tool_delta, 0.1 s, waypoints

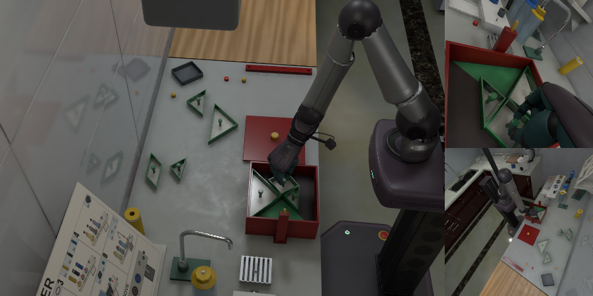R 186 1275 951, 0 100 -1, -72 0 -70, 4, tips 15 33 124, 16 59 126, 6 45 63, -10 43 56, -22 42 51. Base. Camera 1363, 0 76 65, 100 0 0

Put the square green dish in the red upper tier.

R500500498500500500505t500496500i499504500m500500500r500500500l501499500 B500500500
